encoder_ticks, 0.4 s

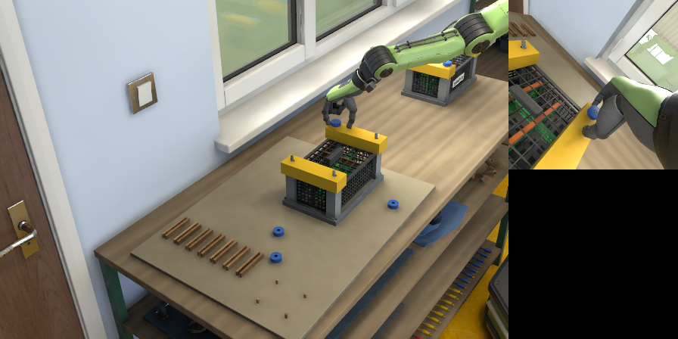R joints 40 39 43 -66 53, 550 -628 170, 0 0 -100, 27 -96 0, 29, tips 15 17 124, 15 79 126, 6 43 74, -10 40 66. Torso joints 867. Base. Camera 1855 197 1037, -62 -55 -55, -63 77 -6
2508,2496,2534,1295,2649,29,15,17,124,15,79,126,6,43,74,-10,40,66,867,0,0,2048

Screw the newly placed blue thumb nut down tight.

2535,2501,2483,1329,2629,28,15,17,124,15,77,125,6,44,73,-10,40,66,867,0,0,2048
